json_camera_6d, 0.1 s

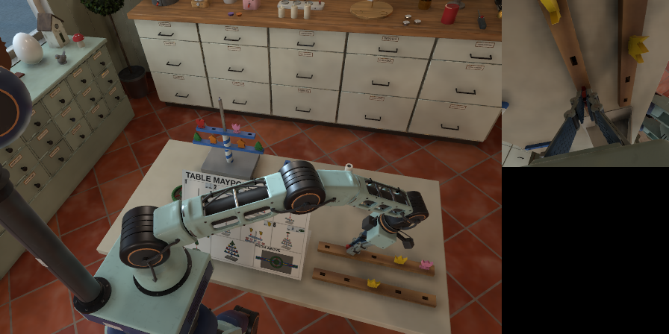R 330 261 1126, -32 56 77, -29 71 -64, 7. Base. Camera 1065, -8 -69 -72
{"arm": {"position": [0.330, 0.261, 1.126], "rotation": [0.902, 0.426, 0.069, -0.289, 0.714, -0.637], "gripper": 0.007}, "base": [0.000, 0.000, 0.000]}

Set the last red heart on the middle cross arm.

{"arm": {"position": [0.329, 0.253, 1.118], "rotation": [0.903, 0.424, 0.067, -0.288, 0.715, -0.637], "gripper": 0.000}, "base": [0.000, 0.000, 0.000]}
